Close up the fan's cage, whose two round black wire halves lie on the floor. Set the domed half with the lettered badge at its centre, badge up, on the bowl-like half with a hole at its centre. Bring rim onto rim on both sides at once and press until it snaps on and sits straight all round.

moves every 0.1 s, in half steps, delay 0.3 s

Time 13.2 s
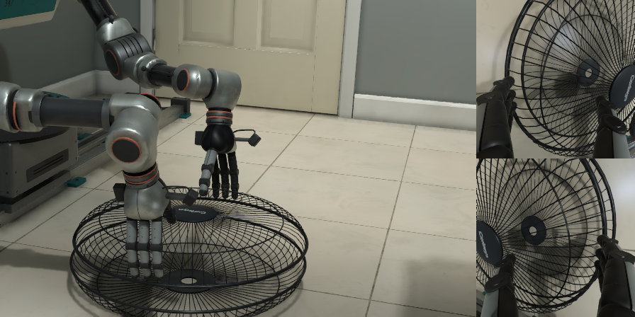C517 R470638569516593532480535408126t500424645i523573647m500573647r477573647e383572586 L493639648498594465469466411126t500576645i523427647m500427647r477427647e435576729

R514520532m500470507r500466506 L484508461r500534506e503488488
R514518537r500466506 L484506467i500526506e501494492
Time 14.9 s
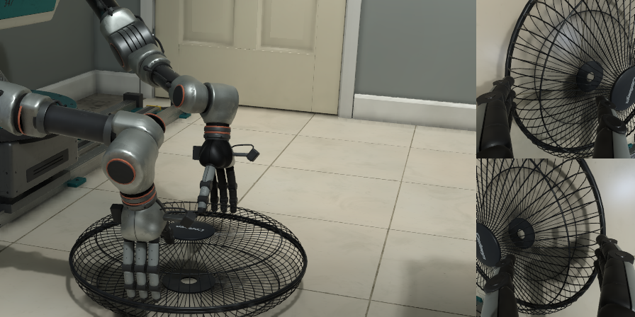C517 R470645565516594531479533408126t500424645i523573647m500572647r477573647e387571587 L493645644499594467470468410126t500576645i523427647m500427647r477426647e438570724

L488488468m500529506
Lr500534507
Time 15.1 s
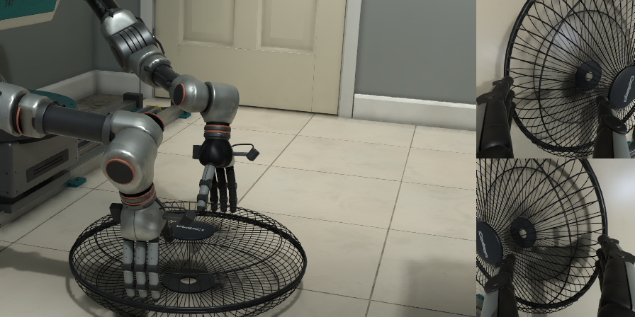C517 R469644566516593532480535408126t500425645i523574646m500574646r477574647e386572587 L492644643498594466469467411126t500576645i523426647m500425647r477425646e438571725

R513500534
R512502532 L487490470
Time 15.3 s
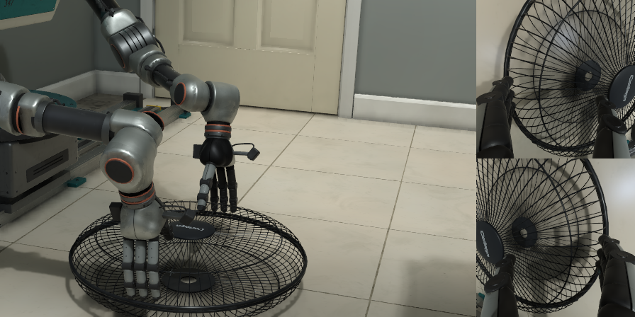C517 R470644566517593533480536409126t500424645i523575646m500575646r477575646e386571587 L492644643498594465469466411126t500576645i523426647m500425647r477425646e438571725

R511506524i500476506 L488496477i500524506
R507508514m500473507 L491498490r500534507
